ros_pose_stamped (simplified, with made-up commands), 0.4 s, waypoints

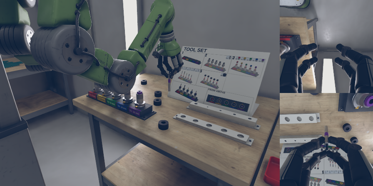R 495 -182 198, 27 0 -96, 0 100 0, 4, tips 19 -9 146, 18 11 146, -18 5 145, -18 -5 145. L 359 456 160, 14 0 -99, 0 100 0, 42, tips 18 29 146, 18 -29 146, -18 -29 147, -18 29 147. Base. Camera -162 -595 425, 68 63 -38, 66 -75 -4
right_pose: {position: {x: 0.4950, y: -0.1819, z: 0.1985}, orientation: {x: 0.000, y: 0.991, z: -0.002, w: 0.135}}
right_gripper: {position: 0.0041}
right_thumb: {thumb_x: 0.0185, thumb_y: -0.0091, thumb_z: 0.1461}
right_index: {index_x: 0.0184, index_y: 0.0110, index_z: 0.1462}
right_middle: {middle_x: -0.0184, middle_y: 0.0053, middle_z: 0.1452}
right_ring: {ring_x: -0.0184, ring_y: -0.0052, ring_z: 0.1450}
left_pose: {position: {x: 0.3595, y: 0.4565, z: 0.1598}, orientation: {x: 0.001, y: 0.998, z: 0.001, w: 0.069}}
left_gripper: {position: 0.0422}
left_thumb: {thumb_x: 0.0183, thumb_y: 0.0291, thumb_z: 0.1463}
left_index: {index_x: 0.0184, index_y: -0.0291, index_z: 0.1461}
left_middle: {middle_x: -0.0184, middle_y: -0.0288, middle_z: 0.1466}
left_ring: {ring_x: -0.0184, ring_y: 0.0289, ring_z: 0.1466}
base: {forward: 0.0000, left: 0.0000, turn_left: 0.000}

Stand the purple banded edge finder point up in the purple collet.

right_pose: {position: {x: 0.4400, y: -0.0765, z: 0.2109}, orientation: {x: -0.001, y: 0.991, z: 0.002, w: 0.131}}
right_gripper: {position: 0.0000}
right_thumb: {thumb_x: 0.0185, thumb_y: 0.0041, thumb_z: 0.1398}
right_index: {index_x: 0.0184, index_y: -0.0097, index_z: 0.1363}
right_middle: {middle_x: -0.0184, middle_y: -0.0123, middle_z: 0.1355}
right_ring: {ring_x: -0.0184, ring_y: 0.0127, ring_z: 0.1353}
left_pose: {position: {x: 0.3594, y: 0.4567, z: 0.1598}, orientation: {x: 0.001, y: 0.998, z: 0.001, w: 0.069}}
left_gripper: {position: 0.0424}
left_thumb: {thumb_x: 0.0183, thumb_y: 0.0292, thumb_z: 0.1463}
left_index: {index_x: 0.0184, index_y: -0.0293, index_z: 0.1461}
left_middle: {middle_x: -0.0184, middle_y: -0.0291, middle_z: 0.1466}
left_ring: {ring_x: -0.0184, ring_y: 0.0292, ring_z: 0.1466}
